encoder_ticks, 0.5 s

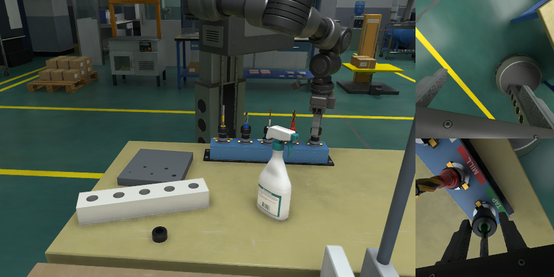R joints 87 6 -109 105 -72 -7 161, 430 -52 114, 0 0 -100, -45 89 0, 42. L joints -6 133 7 113 -69 38 125, 375 510 441, 0 0 -100, 0 -100 0, 110. Torso joints 748. Base. Camera 991 -936 503, -72 56 -39, 61 79 0
3042,2121,812,3242,1226,1964,3883,42,1982,3561,2124,3335,1262,2482,3474,110,748,0,0,2048

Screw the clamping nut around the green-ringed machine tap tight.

3079,2105,747,3243,1294,1986,3161,42,1978,3555,2124,3340,1265,2474,3479,110,753,0,0,2048
